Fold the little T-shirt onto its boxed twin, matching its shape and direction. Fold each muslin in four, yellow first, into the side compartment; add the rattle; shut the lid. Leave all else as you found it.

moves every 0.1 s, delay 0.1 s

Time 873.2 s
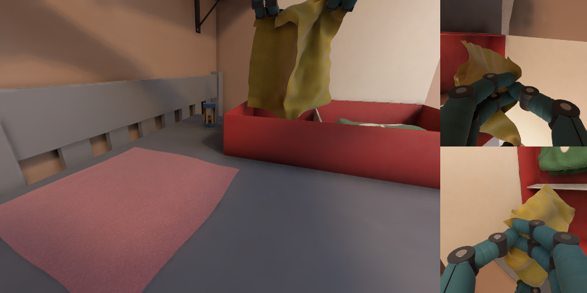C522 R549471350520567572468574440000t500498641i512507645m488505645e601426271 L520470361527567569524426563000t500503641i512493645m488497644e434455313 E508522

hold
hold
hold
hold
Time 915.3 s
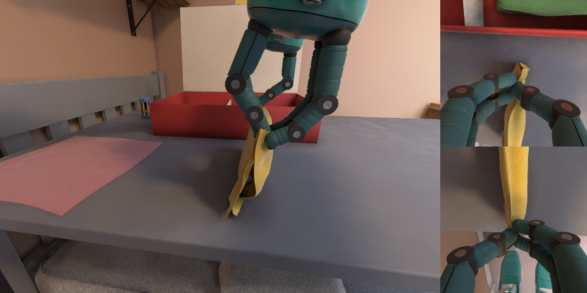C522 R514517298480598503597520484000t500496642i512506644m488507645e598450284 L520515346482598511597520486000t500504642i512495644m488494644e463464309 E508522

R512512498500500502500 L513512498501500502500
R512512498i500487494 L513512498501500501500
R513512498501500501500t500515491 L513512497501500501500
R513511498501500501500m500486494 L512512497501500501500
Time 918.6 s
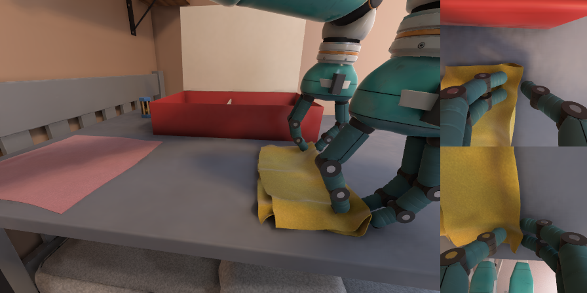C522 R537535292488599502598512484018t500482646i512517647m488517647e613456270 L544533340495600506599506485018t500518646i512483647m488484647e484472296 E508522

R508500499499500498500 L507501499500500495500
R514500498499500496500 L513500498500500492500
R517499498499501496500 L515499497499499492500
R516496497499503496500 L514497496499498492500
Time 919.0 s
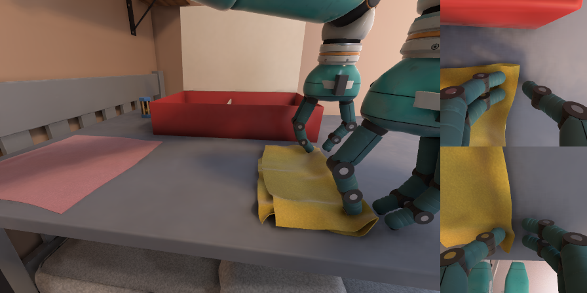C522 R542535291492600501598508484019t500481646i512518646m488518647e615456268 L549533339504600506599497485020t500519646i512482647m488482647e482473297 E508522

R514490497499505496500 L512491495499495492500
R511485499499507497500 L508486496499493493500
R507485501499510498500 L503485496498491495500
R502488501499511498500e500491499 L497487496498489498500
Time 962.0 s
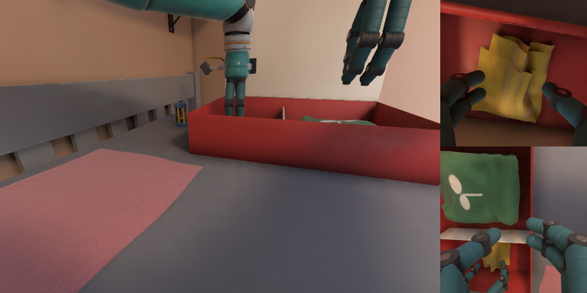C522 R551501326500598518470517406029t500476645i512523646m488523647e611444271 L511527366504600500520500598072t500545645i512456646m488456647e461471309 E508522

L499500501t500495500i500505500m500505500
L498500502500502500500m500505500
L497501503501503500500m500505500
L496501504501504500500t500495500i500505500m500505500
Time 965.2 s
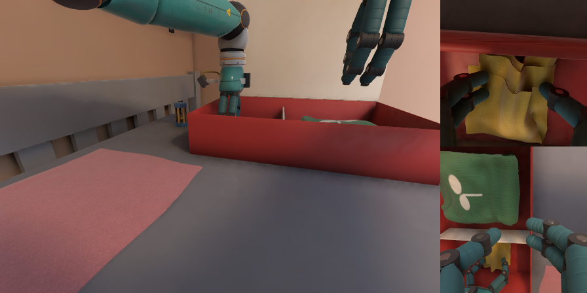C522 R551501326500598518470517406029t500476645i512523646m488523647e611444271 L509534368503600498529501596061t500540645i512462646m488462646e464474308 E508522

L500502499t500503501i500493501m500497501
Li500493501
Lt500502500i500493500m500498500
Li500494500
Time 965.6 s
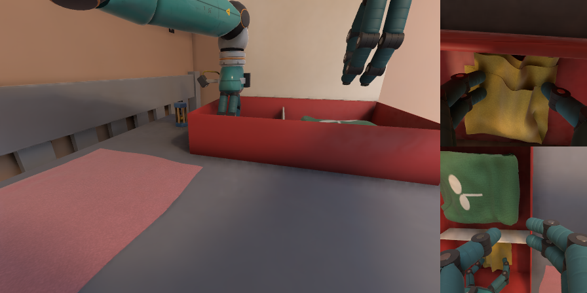C522 R551501326500598518470517406029t500476645i512523646m488523647e611444271 L509534368503600498529501596067t500542646i512458647m488459647e464474308 E508522

L499502499t500503500i500494500m500498500
Lm500498500
Lt500504500i500495500m500497500
hold
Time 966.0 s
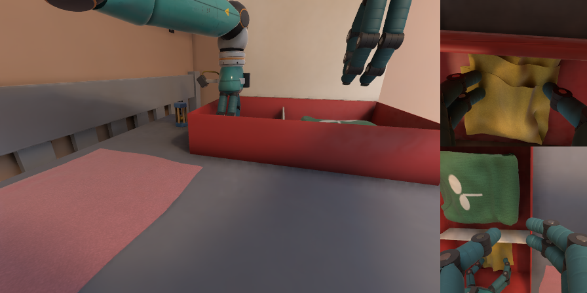C522 R551501326500598518470517406029t500476645i512523646m488523647e611444271 L508534367503600498529501596073t500545645i512453646m488457647e463474308 E508522

L500502500t500503500
Li500498500
Li500499501
Lm500501500
Lt500496500i500503500m500503500
Lt500491500i500506500m500506500
Lt500487499i500510499m500509499
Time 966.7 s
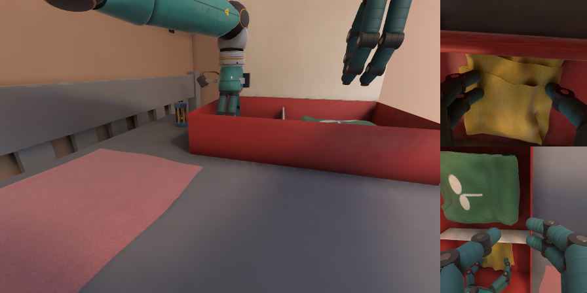C522 R551501326500598518470517406029t500476645i512523646m488523647e611444271 L508534367503600498529501596073t500546646i512454647m488457647e463474308 E508522

L500502500t500490499
Lm500506500
Lt500496500i500507500m500505500
Li500505500
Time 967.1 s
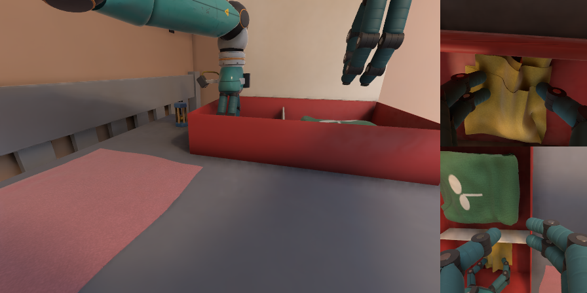C522 R551501326500598518470517406029t500476645i512523646m488523647e611444271 L508534367503600498529501596055t500535645i512461646m488465646e462474308 E508522

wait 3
Lt500500501i500502501
Lt500504501i500498501m500497501
Lt500510501i500494501m500491501
Lt500512500i500491500m500488500
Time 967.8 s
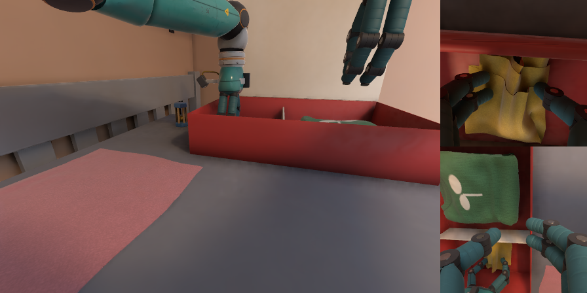C522 R551501326500598518470518406029t500476645i512523646m488523647e611444272 L508534367503600498529501596052t500534646i512464646m488467646e462474308 E508522

Lt500512500i500491500m500489500
Lt500509499i500491500m500491499
Lt500506500m500496500
Lt500504500i500494501
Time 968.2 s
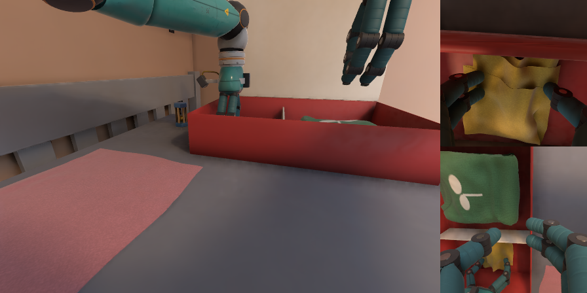C522 R551501326500598518470517406029t500476645i512523646m488523647e611444271 L508534367503600498529501596076t500548645i512455646m488454646e462474308 E508522

Lt500503500
hold
Lt500501500i500497500
hold
Lt500499500i500497500
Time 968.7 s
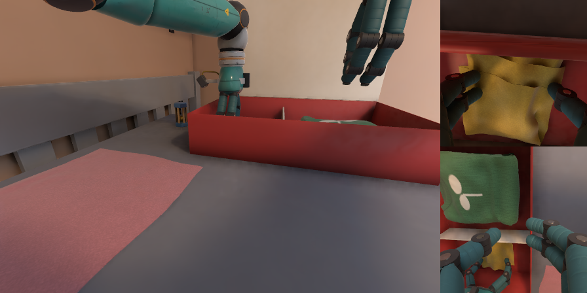C522 R551501326500598518470517406029t500476645i512523646m488523647e611444271 L508534367503600498529501596080t500550645i512452647m488454647e463474308 E508522

hold
Lm500499500
Lt500499500
L500500500
L500499500m500499500
L500496499i500498500m500499500
L500494499i500499500
L500492499t500501500m500498500
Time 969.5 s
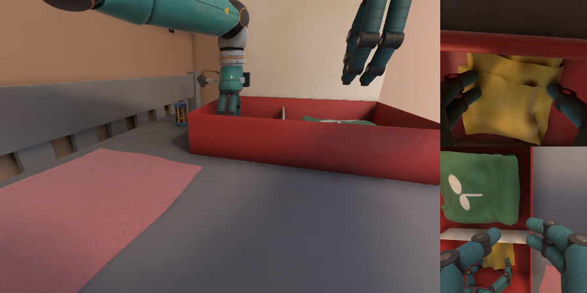C522 R551501326500598518470517406029t500476645i512523646m488523647e611444271 L508533367503600498529501596080t500549645i512450647m488453647e461474309 E508522

L500489498i500501500
L500486498t500503500i500499500m500497500
L499482498t500502500
L499480498t500503500i500498500m500497500
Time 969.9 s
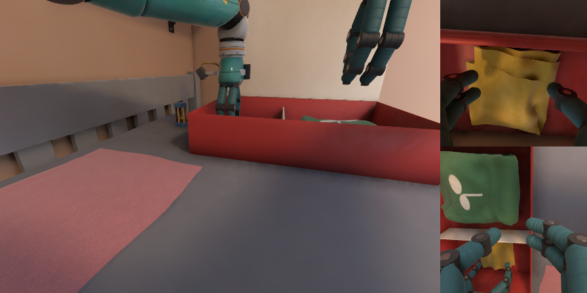C522 R551501326500598518470517406029t500476645i512523646m488523647e611444271 L508528366503600498529501596083t500551645i512450647m488451647e459471309 E508522

L499479497
R500500500 L499478497t500504500i500497500m500496500
L499477497t500503500i500497500
L500479497t500504500i500496500m500496500
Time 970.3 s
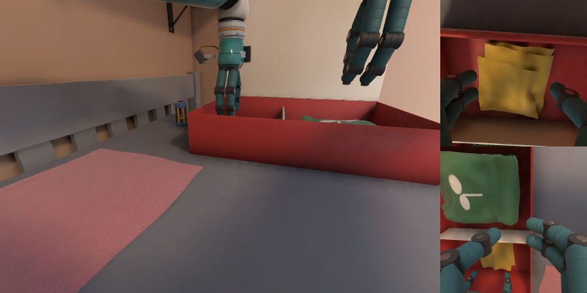C522 R551501326500598518470517406029t500476645i512523646m488523647e611444271 L508517365503600498529501596090t500554645i512447647m488447647e457466310 E508522

L500483497m500497500
L499486498t500504500i500496500m500496500
L499490499
L500493499
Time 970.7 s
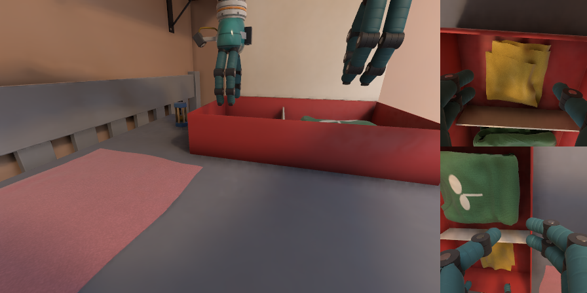C522 R551501326500598518470517406029t500476645i512523646m488523647e611444271 L507511364503600498529501596098t500558645i512443647m488443647e456463310 E508522

hold
L500498500
hold
L500500500
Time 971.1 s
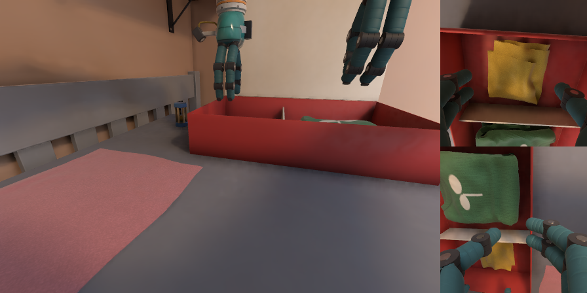C522 R551501326500598518470517406029t500476645i512523646m488523647e611444271 L507510364503600498529501596099t500559645i512443647m488443647e456463310 E508522

hold
hold
B498500499
B489497493
B474493483
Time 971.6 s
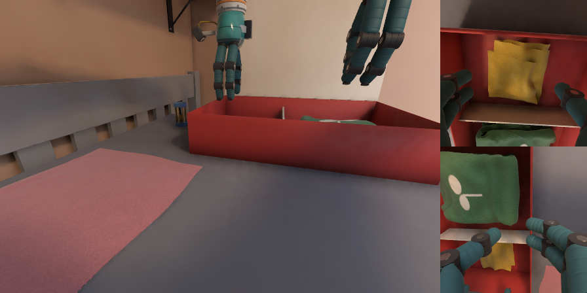C522 R552501325500598518469517406029t500476645i512523646m488523647e611444269 L508510363503600497530502595099t500559645i512443647m488443647e457463309 E508522

B460490473
B450488466
B448487465
B452488468
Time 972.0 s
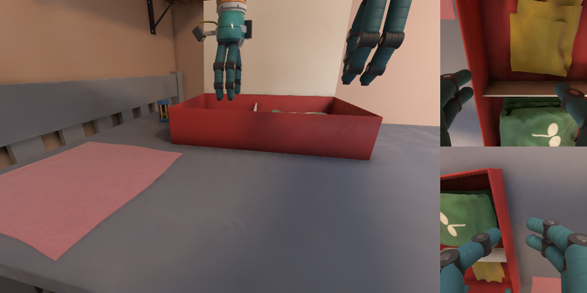C522 R554500320500598518468518407029t500476645i512523646m488523647e612444264 L511509358503600498531501595099t500559645i512443647m488443647e458463307 E508522

B461491474
B476495483
hold
hold
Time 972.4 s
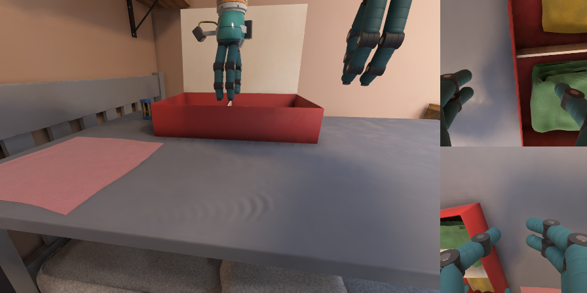C522 R553502327500598519472518406030t500476645i512523646m488523647e614446273 L509511364503600498527501596099t500559645i512443647m488443647e459464310 E508522

hold
hold
hold
hold
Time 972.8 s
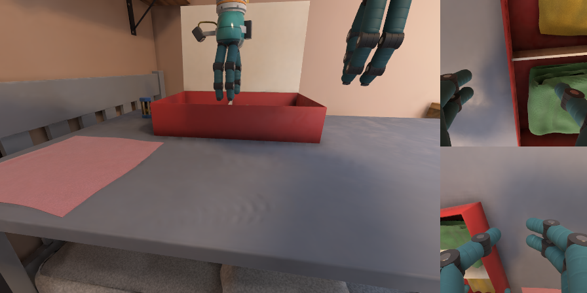C523 R550501327500598518471518406030t500476645i512523646m488523647e610444273 L506510364503600498528501596099t500559645i512443647m488443647e455463311 E508522

hold
hold
hold
R504501495499497500500 L495499494
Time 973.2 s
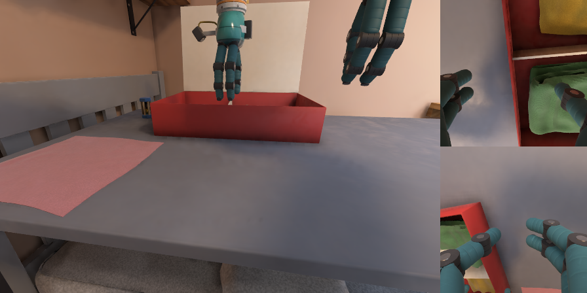C522 R550501328500598518471517406030t500476645i512523646m488523647e610444273 L506510364503600498528501596099t500559645i512443647m488443647e455463311 E508522

R507504491499495500500 L490499488t500508500i500491500m500491500
R509505490499494500500 L487499485500499500500t500514501i500487501m500487501
R509505489498493500500 L486499484500499501500
R510505488498492500500 L485499484500499501500i500491499m500491499
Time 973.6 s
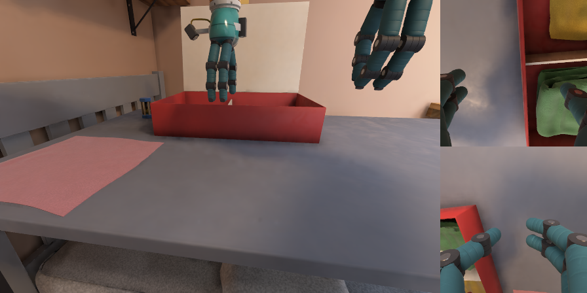C522 R554503323498599516481515403030t500476645i512523646m488523647e614445270 L500510358502600499527501596125t500572646i512430648m488430647e444465312 E508522

R510506487498492500500 L485500483500499500500t500504499
R510506487497491500500 L484499483500499500500i500497499m500497499
R510506486497491499500 L482499483500499501500
R511506486498491499500 L481499483500499501500
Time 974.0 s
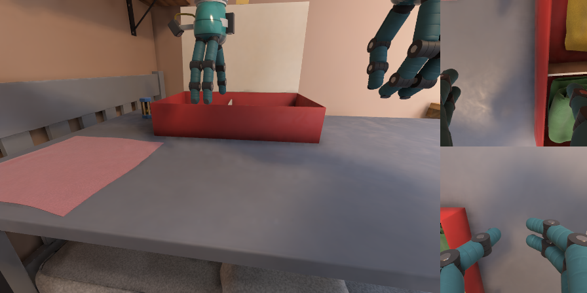C522 R557505318497599512492512401030t500476645i512523646m488523647e618446265 L494509352501600500526500597126t500575646i512426646m488426646e432466312 E508522

R510507485498490500500 L481500483
R510507485497490500500 L480500483500499501500
R509507485497490500500 L479500483500498501500
R509507485497490500500 L478501484
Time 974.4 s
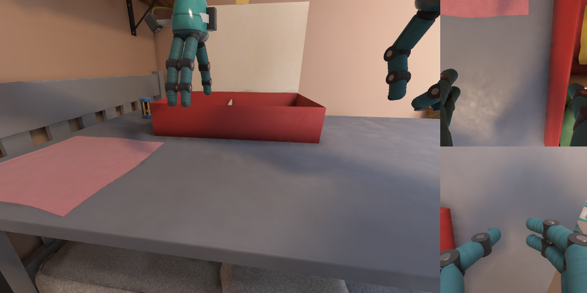C522 R562509311495600508509508401030t500476645i512523646m488523647e622448260 L484510343500600501524499597126t500575645i512426646m488426646e420467309 E508522

R509507485497490499500 L477503485499499501500
R507507485498489499500 L476506485
R506508485498489499500 L475508485500500502500
R506507485498489499500 L475511486
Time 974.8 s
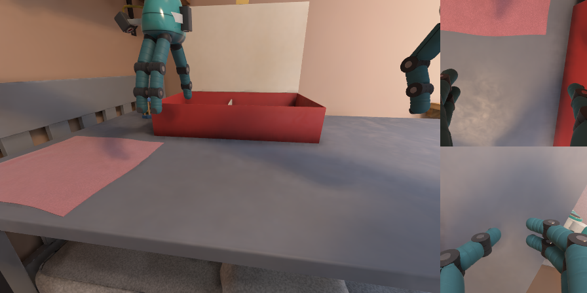C522 R565512304496600504525505403030t500476645i512523646m488523647e625449256 L473512337498600501523499597126t500575645i512426646m488426646e409468306 E508522

R506507486499490499500 L475512487500499502500
R505507486499490499500 L476513488
R505507486499490499500 L478514490500500501500
R504507487499490499500 L480515492500500501500
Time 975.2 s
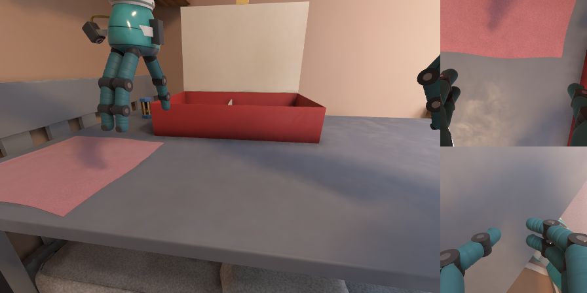C522 R567515299497600502538503407030t500476645i512523646m488523647e628449252 L464518332496600501522500597126t500575645i512426646m488426646e399470300 E508522

R504507488499491498500 L483515493
R504506488499492498500e502496494 L486515494500500501500
R502506489500492499500e502497494 L488516495
R502505490500492499500 L490517496
